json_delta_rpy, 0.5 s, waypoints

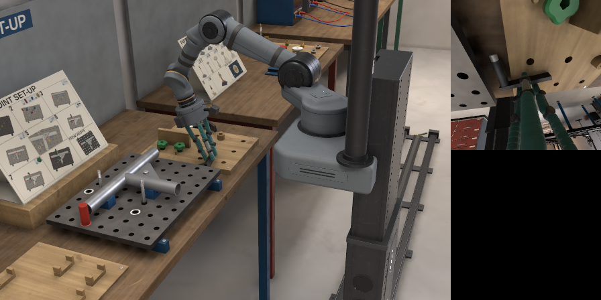R 494 -144 26, -33 -7 -94, 64 -74 -17, 27. Base. Camera -300 1414 917, 38 -81 -45, -91 -41 -4

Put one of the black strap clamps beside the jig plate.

{"arm": {"position": {"x": 0.7, "y": 0.5, "z": -0.5}, "rotation": {"roll": 0.0, "pitch": -0.2, "yaw": 0.0}, "grip": 0.07}, "base": {"forward": 0.0, "left": -0.1, "turn_left": 0.0}}
